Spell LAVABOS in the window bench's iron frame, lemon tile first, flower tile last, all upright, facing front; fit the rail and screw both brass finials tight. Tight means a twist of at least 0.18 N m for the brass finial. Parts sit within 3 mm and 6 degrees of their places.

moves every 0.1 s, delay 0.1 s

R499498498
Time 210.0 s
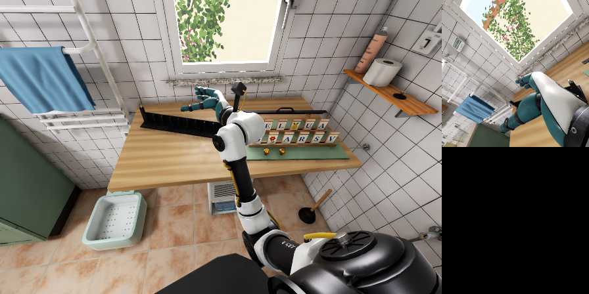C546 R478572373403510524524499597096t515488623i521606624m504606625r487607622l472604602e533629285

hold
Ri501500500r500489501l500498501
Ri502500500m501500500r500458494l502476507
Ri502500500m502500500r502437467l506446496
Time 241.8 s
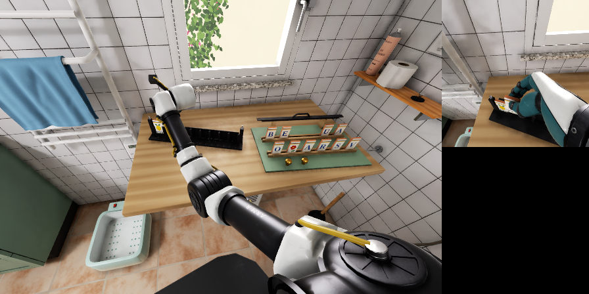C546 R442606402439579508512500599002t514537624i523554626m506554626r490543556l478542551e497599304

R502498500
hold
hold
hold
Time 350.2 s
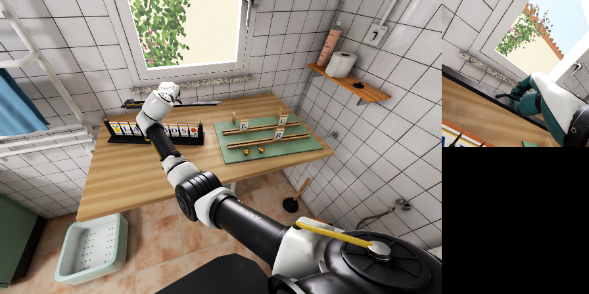C546 R447599414497582557495443582000t515540623i523553625m507552624r490543556l478542551e490596301

B500504498
B500515495
B501529489
B502542485
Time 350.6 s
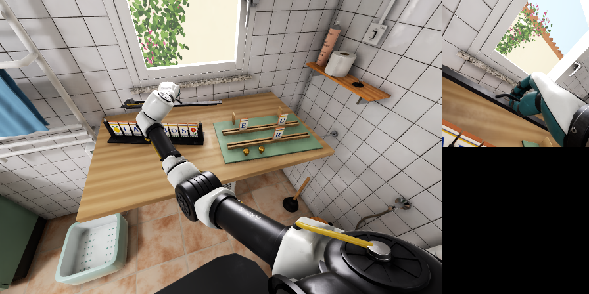C546 R446599413496582557495443582000t515540623i523553625m507552624r490543556l478542551e487595299

B503552481
B503559478
B503562477
B502559479
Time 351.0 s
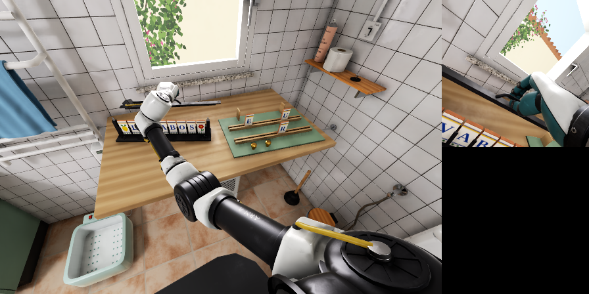C546 R446598413497582557495443582000t515540623i523553625m507552624r490543556l478542551e488595299

R504498500 B502553480
B502542484
B502530489
B501515495
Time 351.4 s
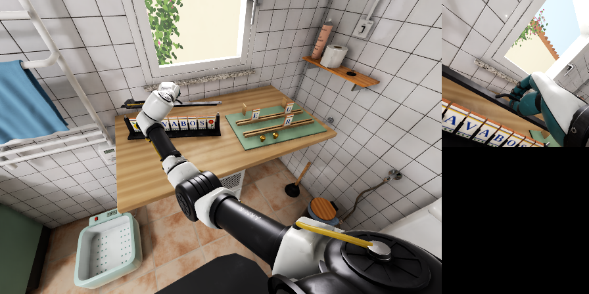C546 R447598414497582557495443582000t515540623i523553625m507552624r490543556l478542551e491596301

hold
hold
hold
hold
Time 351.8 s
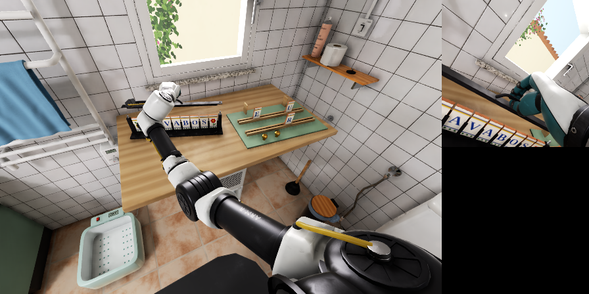C546 R447599414497582557495443582000t515540623i523553625m507552624r490543556l478542551e490596300

hold
hold
hold
hold
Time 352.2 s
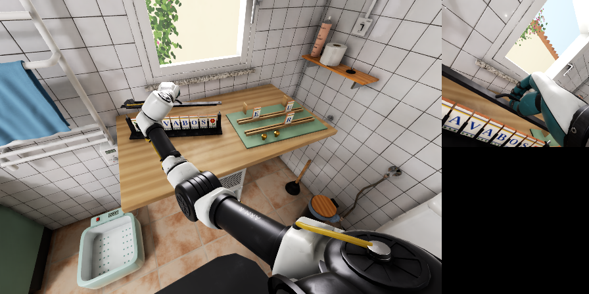C546 R447599413497582557495443582000t515540623i523553625m507552624r490543556l478542551e491596301

hold
hold
R500501497500499500500
R500505497500498501500
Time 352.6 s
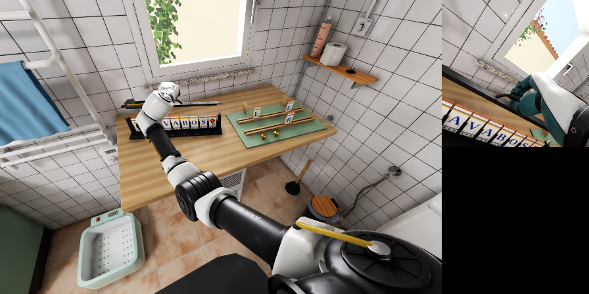C546 R447599414497582557495443582000t515540623i523553625m507552624r490543556l478542551e490596301

R500509497500498502500
R501509498500498502500
R500509497
R500508497500498501500
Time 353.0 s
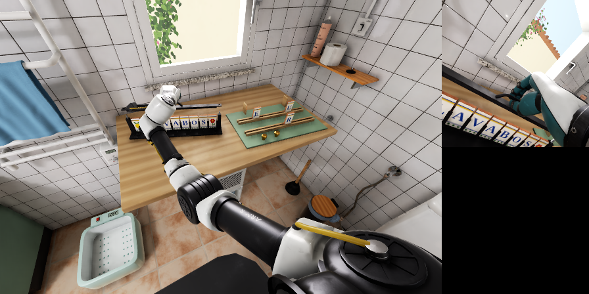C546 R447603413493582557494443582000t515540623i523553625m507552624r490543556l478542551e492599300

R500509497500498502500
R501509498500498502500
hold
R499499498
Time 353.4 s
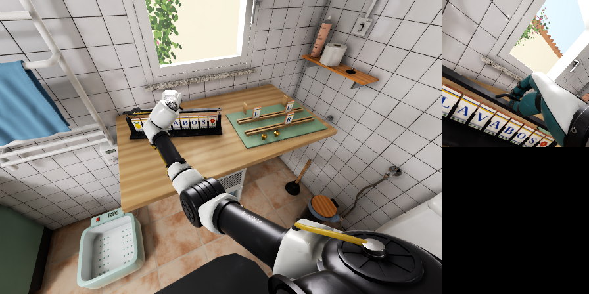C546 R447608413490582556493443582000t515540623i523553625m507552624r490543556l478542551e493601299

hold
hold
hold
R500499498500499500500
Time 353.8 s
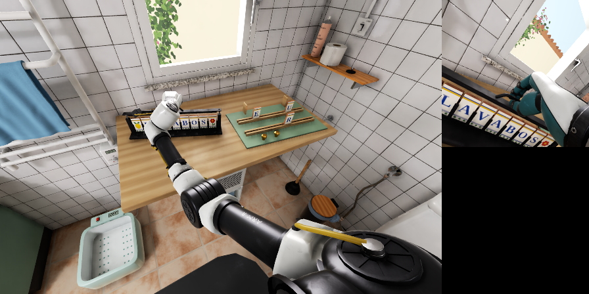C546 R447608413490582556493443582000t515540623i523553625m507552624r490543556l478542551e493601299

R500502498500499501500
R500503498500499501500
R500502498
R500500498
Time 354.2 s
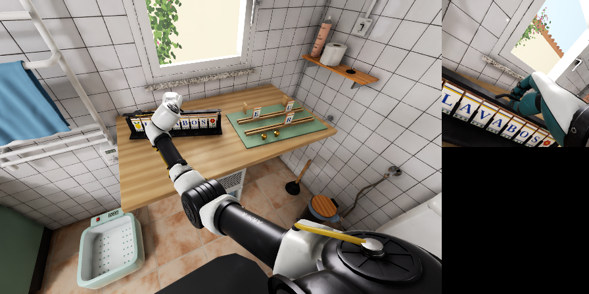C546 R447609413489582556493443582000t515540623i523553625m507552624r490543556l478542551e494601299

R500500498
R500500499
R500501500t501512495i499492497
hold
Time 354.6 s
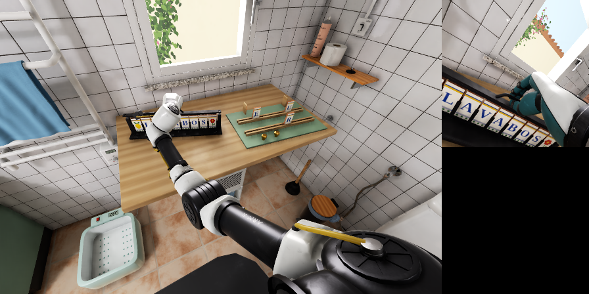C546 R447610413489582556493443582000t515541623i523553625m507552624r490543556l478542551e494602299

R500501501
R499500501
R499500501
R499500501
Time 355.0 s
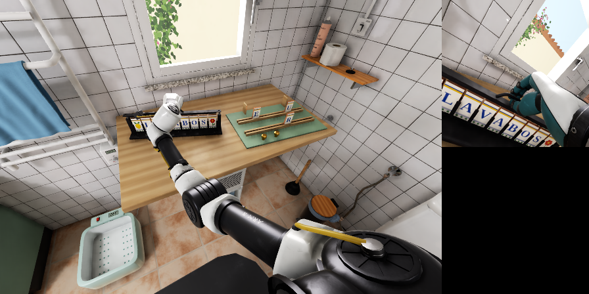C546 R447610414489582556493443582000t515542622i524553625m507552624r490543556l478542551e494601300

hold
R500501501t500510497
hold
hold
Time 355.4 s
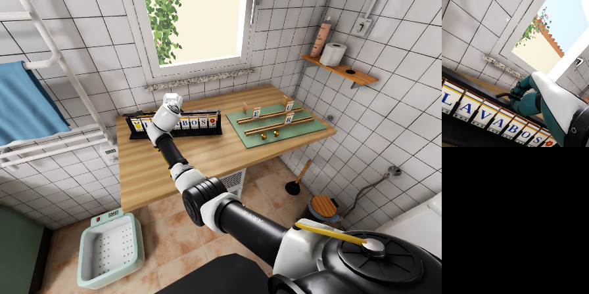C546 R447611415488582556493443582000t515543622i524553625m507551624r490543556l478542551e494600301

R499500499
hold
hold
R500500499
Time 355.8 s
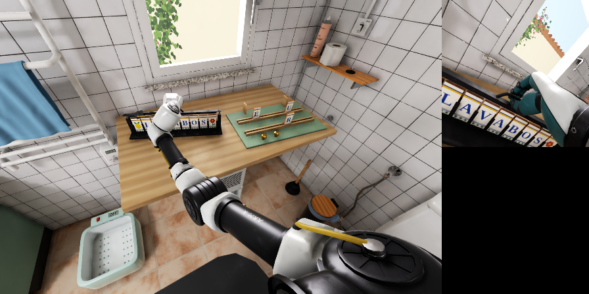C546 R446611415489582556493443582000t515543623i524553625m507551624r490543556l478542551e494600301

hold
R500499498501500500500
R500498497502500500500t499509497i497491496
R500498496503500500500
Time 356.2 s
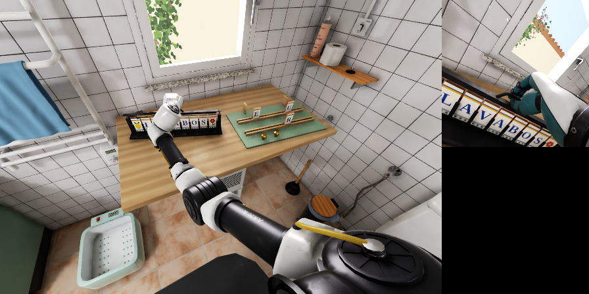C546 R447611415488582557493442581000t515544623i524553625m507551624r490543556l478542551e494601300

R499497496503500500500
R499497496503501500500i498491496
R499494496503501500500m499494497
R499493496
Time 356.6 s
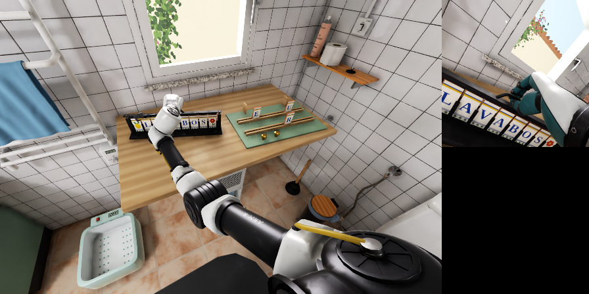C546 R447611414489580559494440580000t514543623i523552625m506551624r490543556l478542551e494602298

R499493496502500500500
R499494496503500500500
hold
R499499498
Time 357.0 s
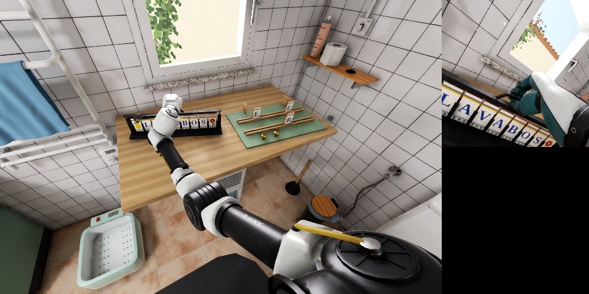C546 R447610413489578562494437578000t514543623i523552625m506551624r490543556l478542551e495603298

R499500498
R499500498
R499499499
R499499500
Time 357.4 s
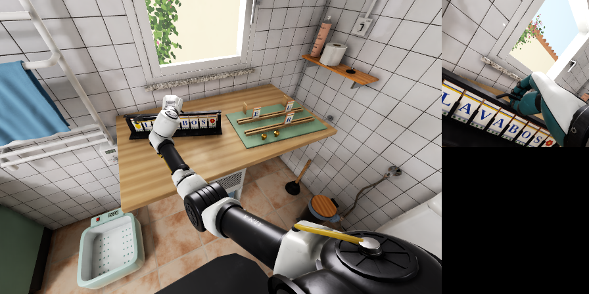C546 R447611413489578562494437577000t514543623i523552625m506551624r490543556l478542551e495603298

R499499500
R499499500
R499498500
R499497500
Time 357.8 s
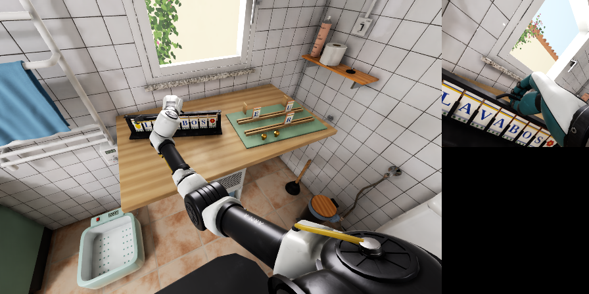C546 R447612414489578562494437578000t514542623i523552625m506551624r490543556l478542551e495603298

R499496500
R499497500
R499497500
hold
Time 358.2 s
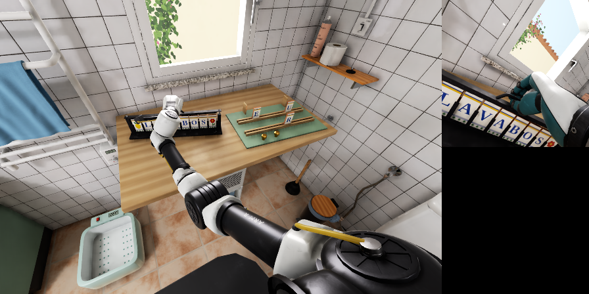C546 R446612415489578562494437578000t514542623i523552625m506551624r490543556l478542551e495602299

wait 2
R499498498
R500499497
R500500497
R500499496
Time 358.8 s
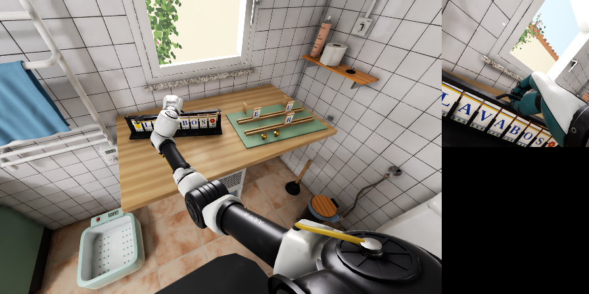C546 R446612415489578562494437577000t514543623i523552625m506551624r490543556l478542551e495603299

R500500496
hold
hold
hold
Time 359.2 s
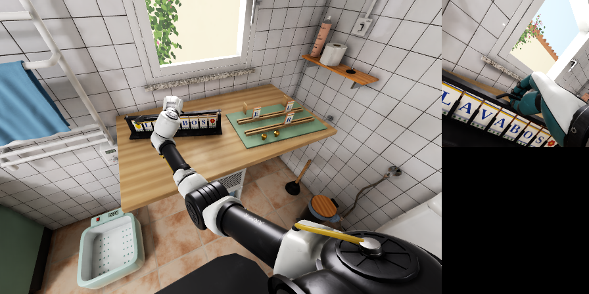C546 R447612414489577562494437577000t514543623i523552625m506551624r490543556l478542551e495603299

R499495498
R499490498
R499487498
R500485498
R500490497501501501500
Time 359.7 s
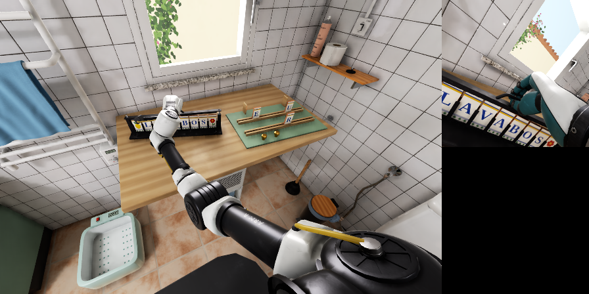C546 R446610414489578562494437578000t514543623i523552625m506551624r490543556l478542551e495603298

R500495496501501502500
R500498496502501502500
R500498496502500502500
hold
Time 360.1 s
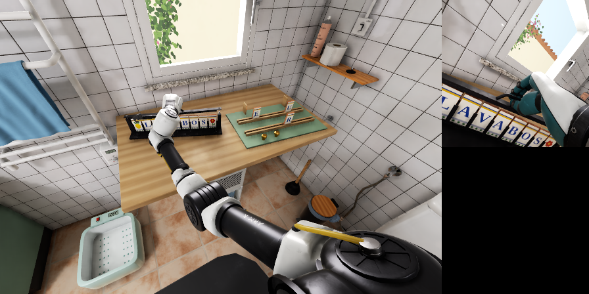C546 R447610413488576563496436577000t514543623i523552625m506551624r490543556l478542551e495604298

R500498497501500501500
R500499498
R500501498t502510496i498491496
hold
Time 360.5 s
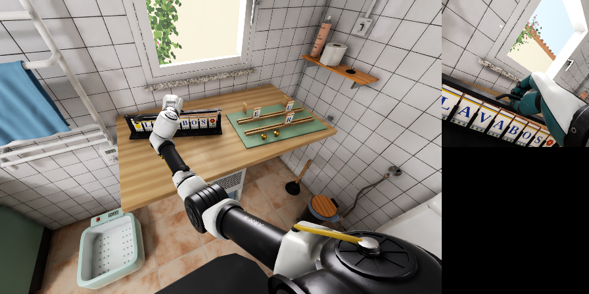C546 R447610413488576564497435576000t514543623i523552625m506551624r490543556l478542551e495604297

R499500498
R499499499
R499499500
hold
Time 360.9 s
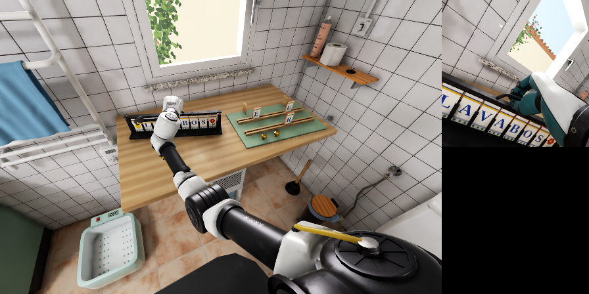C546 R447611413487576564497435576000t514542623i524552624m506551624r490543556l478542551e496604298

R499498500
R499498500
R499498500
R499497500
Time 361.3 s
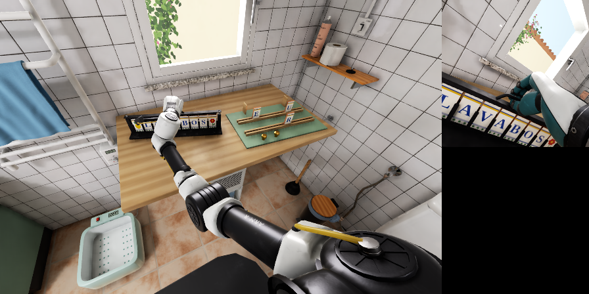C546 R447612414487576564497435576000t514542623i524551624m506550624r490543556l478542551e496604298

R499497500
hold
hold
hold
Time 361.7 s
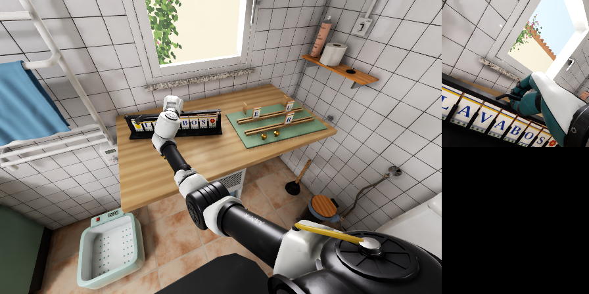C546 R446612415487576564497435576000t514542623i524551624m506550624r490543556l478542551e496603299

R499499498
hold
R499500497
hold
R499499497
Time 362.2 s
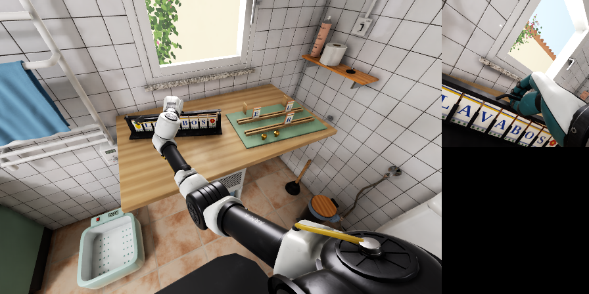C546 R446612415487576564497435576000t514543623i524551624m506551624r490543556l478542551e496604299

R499499497
R499499496
hold
hold
Rt502509497
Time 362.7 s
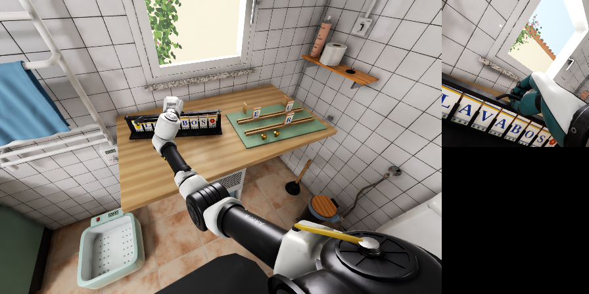C546 R446612414487575564497435576000t514543623i524551624m506551624r490543556l478542551e496604298

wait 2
R499495497
R499490497
R499487497
R499486498500500501500
R500491497500501502500
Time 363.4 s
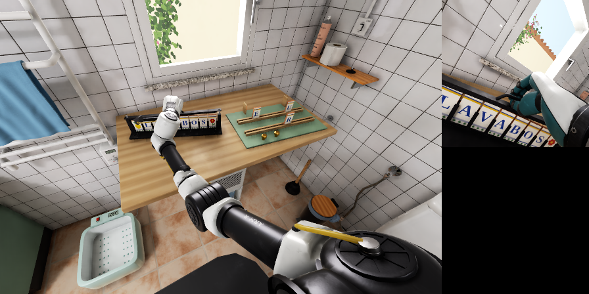C546 R446610414487576564497435576000t514542623i524551624m506550624r490543556l478542551e495604298

R501495496501501502500
R501498496501501502500
R500499497
R500499498
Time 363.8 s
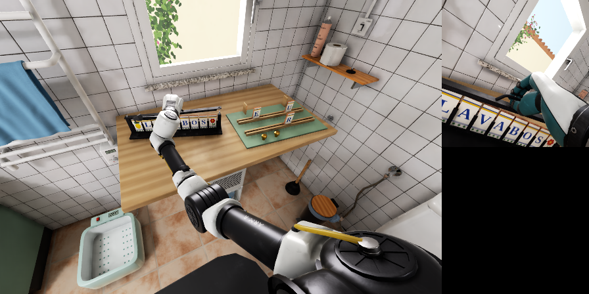C546 R447610413486575565500435576000t514542623i524551624m506550624r490543556l478542551e495604297

R500500498
R500500498
R499500498
R499499499
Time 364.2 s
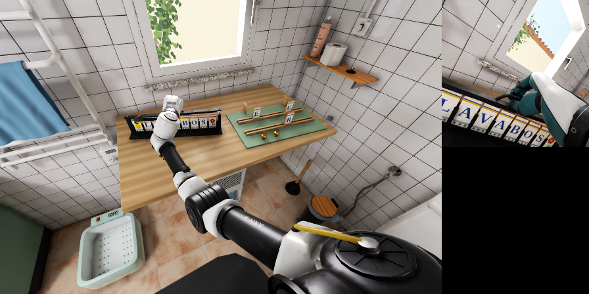C546 R447611413486575565500435576000t514542623i524551624m506550624r490543556l478542551e496605297

R499499500
hold
R499498500
R499497500
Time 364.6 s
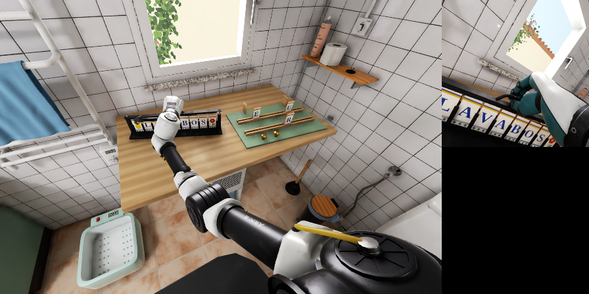C546 R447611414486575565500435576000t515542623i524551624m506550624r490543556l478542551e496604298

R499497500
R499498500
R499498500
Rt501510497
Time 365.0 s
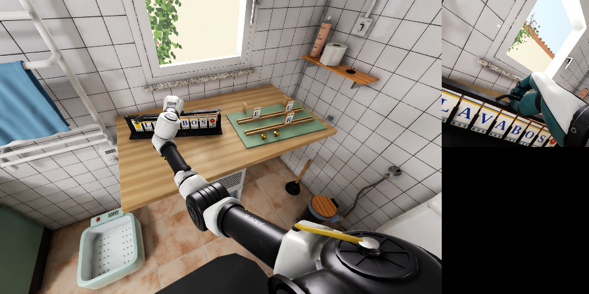C546 R446612415486575565500435576000t515542623i524551624m506550624r490543556l478542551e496604299

hold
hold
R499493498m500494497
R499489498
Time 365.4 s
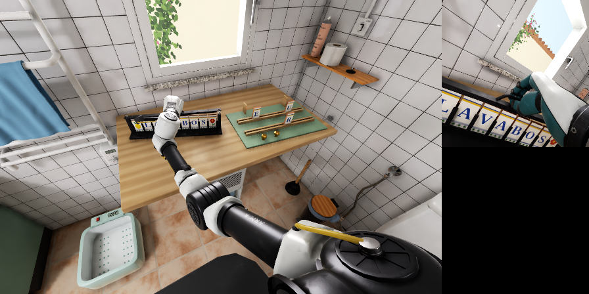C546 R446611415486575565500435576000t514542623i524551624m506550624r490543556l478542551e496604299

R499488497500500501500
R500491496501501501500
R500495495501501501500
R500497495501501501500m499495497
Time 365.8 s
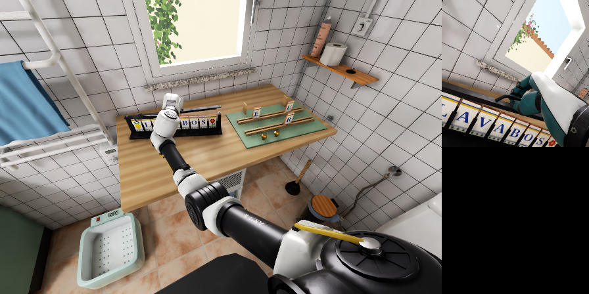C546 R446609414486574565502434575000t514542623i524551624m507550624r490543556l478542551e495604298

R500499495500501502500
R500500495
R500500496500501501500
R499500498
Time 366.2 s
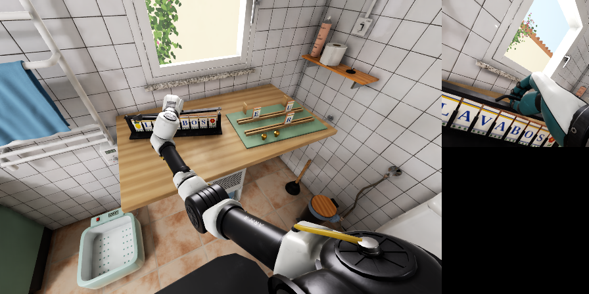C546 R447610413485574565504434575000t514542623i524551624m506550624r490543556l478542551e495605297

R499500499
R499500499
R499499499
R499498500
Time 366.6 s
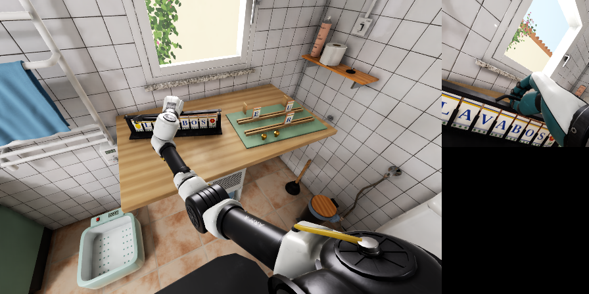C546 R446611413485574565504434575000t514542623i524551624m506550624r490543556l478542551e496605297

R499498500
R499497500
R499498500
R499497500
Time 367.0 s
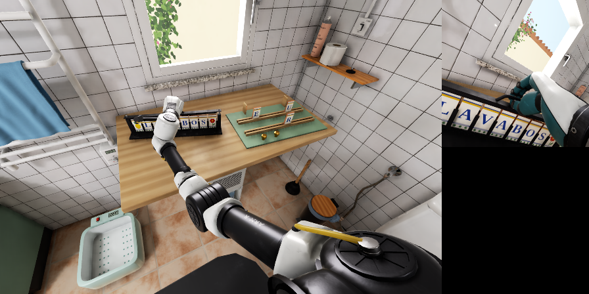C546 R446611414485574565504434575000t514542623i524551624m506550624r490543556l478542551e496604298

R499498500
R499498500i498492497
hold
hold
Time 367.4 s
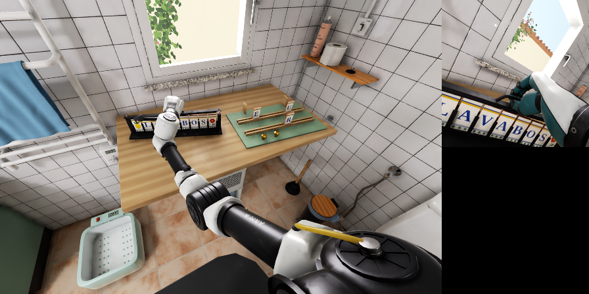C546 R446612415485574565504434575000t514542623i524551624m506550624r490543556l478542551e496604299

Rm499494497
Rt502511496
hold
R499495498
R499490498
R499488497
R499490496501501500500
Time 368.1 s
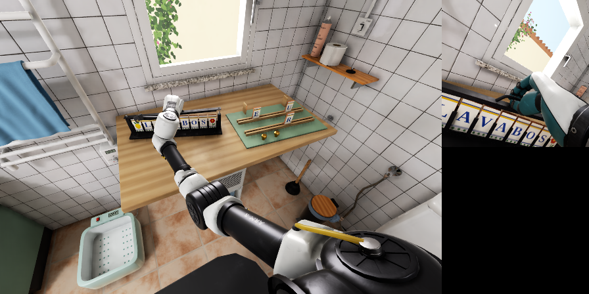C546 R446610415485574565504434575000t514542623i524551624m506550624r490543556l478542551e495603299

R500495495501501501500t502511496i498493497m500495497
R500497495
R500498495500501502500
R500498495500502502500m499495497
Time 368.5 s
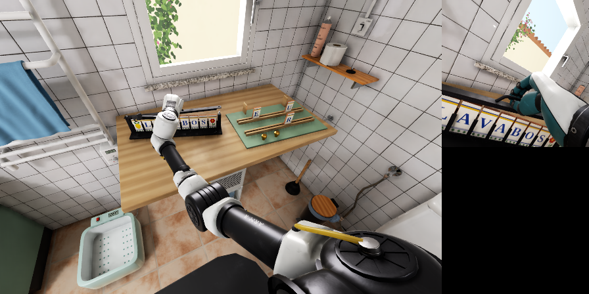C546 R446609414485573566506434575000t514542623i524551624m507550624r490543556l478542551e495604298

R500499496
R500500497
R499501498
hold
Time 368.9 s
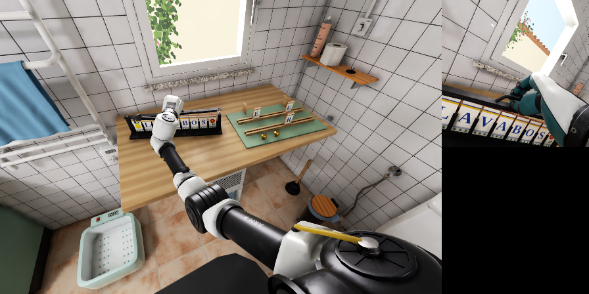C546 R447610413485573566508434575000t514542623i524551624m506550624r490543556l478542551e495605297

R499499499
R499498500
R499498500
R499498500
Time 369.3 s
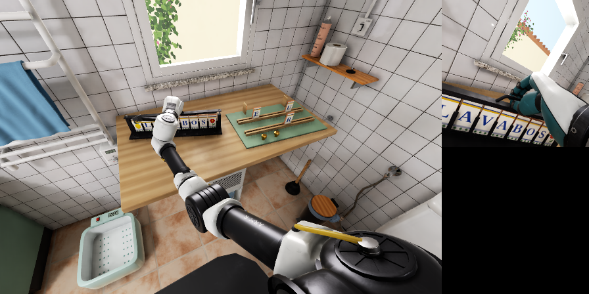C546 R446611414485573566508434575000t514542623i524551624m506550624r490543556l478542551e496604298

R499498500
R499498500
R499497500
R499498500t503511496m499494496
